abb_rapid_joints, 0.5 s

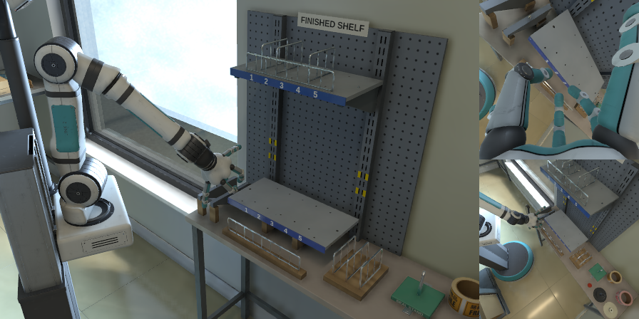R joints 18 -6 141 70 30 -11, 511 -24 266, 61 29 -74, 42 -91 -1, 37, tips 0 -31 147, 113 -37 129, 14 20 147, -14 20 147, -113 -37 129. Torso joints 688. Base. Camera 54 -1169 988, 35 82 -46, 92 -39 0
MoveAbsJ [18.2,-6.4,141.4,69.5,30.1,-10.9], vmax, fine, tool0;
g_MoveTo 37.0;
Set_thumb [0.0,-30.9,146.6];
Set_index [112.5,-36.7,129.0];
Set_middle [14.3,19.7,146.8];
Set_ring [-14.3,19.6,146.8];
Set_little [-112.5,-36.7,129.0];
Set_torso [687.8];
Set_base [0.0,0.0,0.0];

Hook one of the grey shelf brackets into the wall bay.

MoveAbsJ [2.4,-2.8,137.6,55.7,24.1,15.4], vmax, fine, tool0;
g_MoveTo 25.8;
Set_thumb [0.0,-20.5,144.5];
Set_index [112.2,-36.6,129.6];
Set_middle [10.9,15.3,145.1];
Set_ring [-11.0,15.3,145.1];
Set_little [-112.2,-36.6,129.6];
